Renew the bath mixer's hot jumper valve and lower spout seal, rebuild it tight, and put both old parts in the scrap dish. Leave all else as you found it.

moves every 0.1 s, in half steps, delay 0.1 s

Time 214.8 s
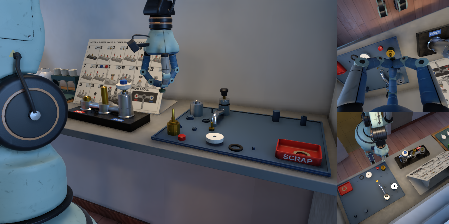C518 R497536414499600501477499597001t500491632i507504632m492505632e442434359

R602516460498512499500
R602516460498510499500
R601516462498510496500
R601516462498510496500
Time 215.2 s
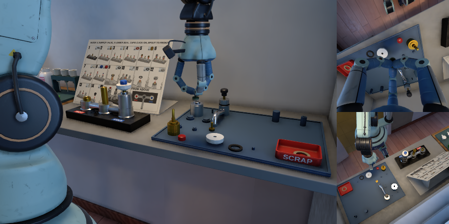C518 R519539405499600501485499599001t500491632i507504632m492505632e452436366

R602516460499510497500
R602516460501510498500
R603516458498508499500
R603518458498508499500
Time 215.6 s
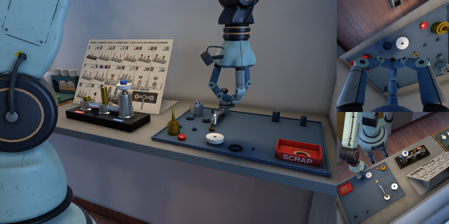C518 R541542396499600501493499600001t500491632i507504632m492505632e467441370

R599520461499508497500
R591524463499506497500
R581530469499506497500
R559536479
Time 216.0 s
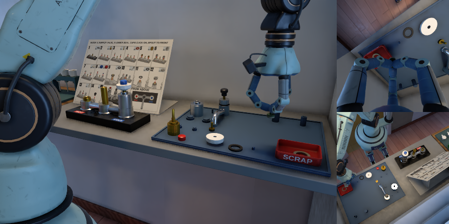C518 R561547387499600500498500600001t500491632i507504632m492505632e483448371

R536538486501504498500
R516532493
R505524499
hold
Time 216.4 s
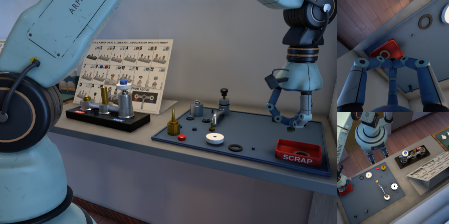C518 R570554384500600500501500600001t500491632i507504632m492505632e492454370

R500504500
hold
hold
R501510503i495496496
R501522503
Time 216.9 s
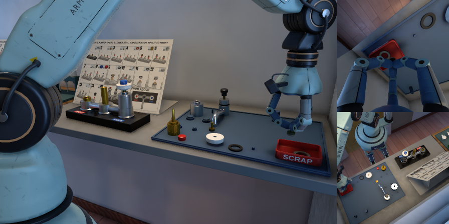C518 R570556384500600500501500600001t500491632i507504632m492505632e492455370

R501534503
R502538501
R502534501
R500526500
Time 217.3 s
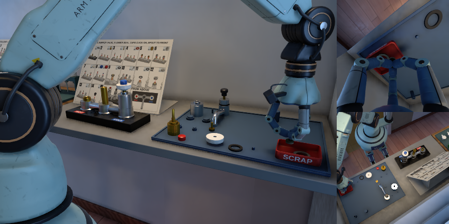C518 R571562384500600500501500600001t500491632i507503632m492504632e495457371

R500518500
R500512500
R500506500
hold
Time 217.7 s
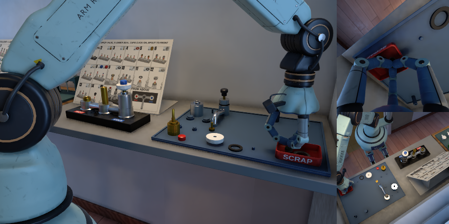C518 R571567384500600500501500600001t500491632i507503632m492504632e497459372

hold
Rt500503498i496497497m504496497
R500498500t500501499i499499499m502499499
Rt500499500i501501500m499501500
R500496500t500497500i503502500m497502500
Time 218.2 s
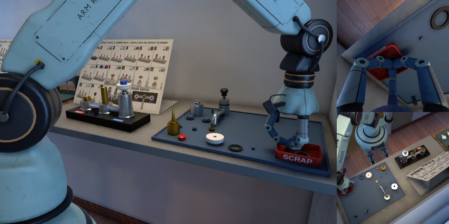C518 R571567384500600500501500600002t500490632i507503632m492504632e496458372

R500488500t500495500i504503500m496503500
R498476503t500487501i512507500m489506500
R488464512t500490500i510506500m491505500
R475458523500502500500t500494500
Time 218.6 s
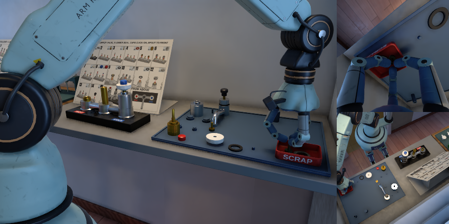C518 R570564385500600500501500600013t500484632i512506632m487507632e495457371

R456462539500506500500t500499500
R440472555499508502500
R432478565499508502500
R430482568500508500500
